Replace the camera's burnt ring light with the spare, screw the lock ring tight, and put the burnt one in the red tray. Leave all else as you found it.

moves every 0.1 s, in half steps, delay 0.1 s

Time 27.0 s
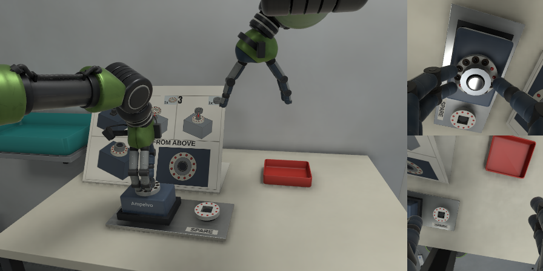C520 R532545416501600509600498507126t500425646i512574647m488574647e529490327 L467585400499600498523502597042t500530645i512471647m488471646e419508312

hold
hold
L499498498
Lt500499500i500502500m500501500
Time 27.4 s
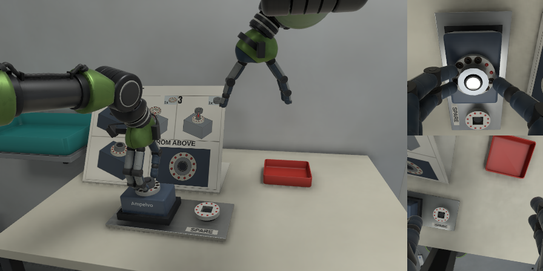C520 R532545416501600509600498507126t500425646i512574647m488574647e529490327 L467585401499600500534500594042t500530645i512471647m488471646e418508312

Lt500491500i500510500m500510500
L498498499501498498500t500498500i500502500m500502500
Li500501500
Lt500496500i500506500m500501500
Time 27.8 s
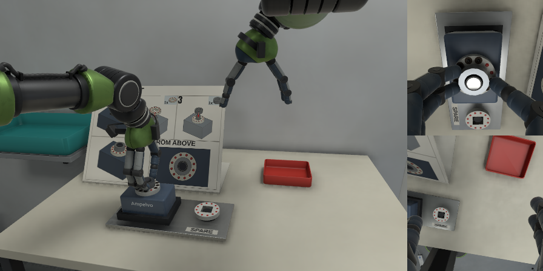C520 R532545416501600509600498507126t500425646i512574647m488574647e529490327 L466585401500600500534500594033t500526645i512476647m488475647e418508312

L499498498t500495500i500506500m500501500
Lm500500501
L499498498500498500500t500499500i500502499m500501500
Lt500494498i500507498m500505499
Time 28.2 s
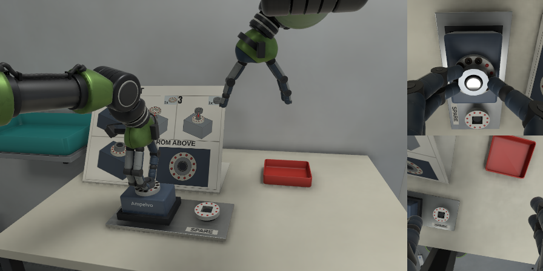C520 R532545416501600509600498507126t500425646i512574647m488574647e529490327 L466585401500600500533500594030t500524646i512478647m488475647e418508312

L499498498500484500500t500488496i500511496m500510497
L499498498500466500500t500485494i500513495m500512496
L499498498500436500500t500486495i500512496m500510497
L499498498500408500500t500490497i500509498m500507498
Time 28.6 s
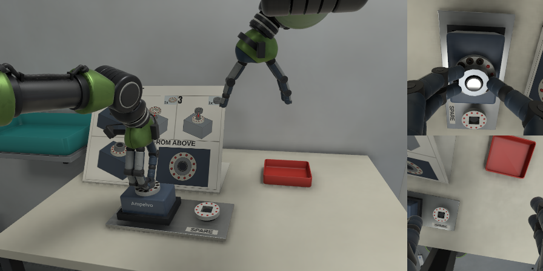C520 R532545416501600509600498507126t500425646i512574647m488574647e529490327 L466585401500600500521500598027t500522645i512480646m488477646e419508312

L499498498500386500500t500489497
L499498498502372501500t500488496i500510497m500509498
L499498498502368501500t500486495i500512496m500510497
L498498499501366502500t500485495
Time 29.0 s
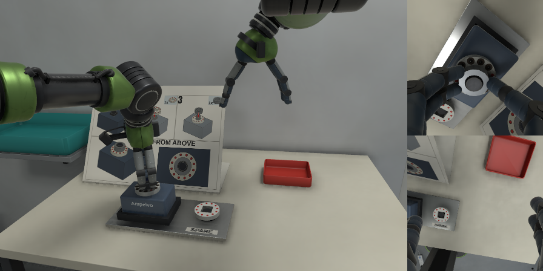C520 R532545416501600509600498507126t500425646i512574647m488574647e529490327 L466585400501600499462501593027t500522645i512479647m488477646e423507316

L499496498499366502500
L499496498499364502500
L499496498498364501500
L499496498498366501500
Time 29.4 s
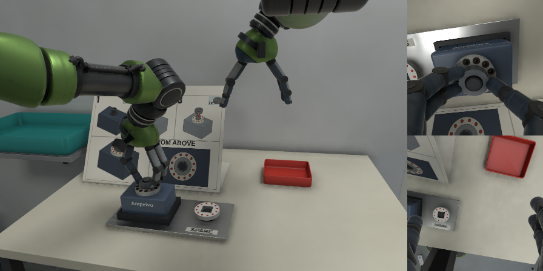C520 R532545416501600509600498507126t500425646i512574647m488574647e529490327 L466585400501600501403501525027t500522645i512480647m488477646e435500331

L499496498498366501500
L499496498498366499500
L499496498498364499500
L499496498498364499500
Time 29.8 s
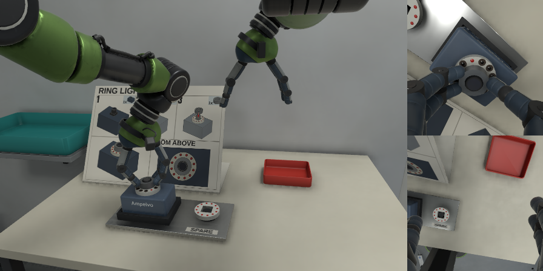C520 R532545416501600509600498507126t500425646i512574647m488574647e529490327 L466585400500600501416501445027t500522645i512480647m488477646e439492344

L499496498498366499500
L499496498499366498500
L499496498499366498500
L499496498499364498500
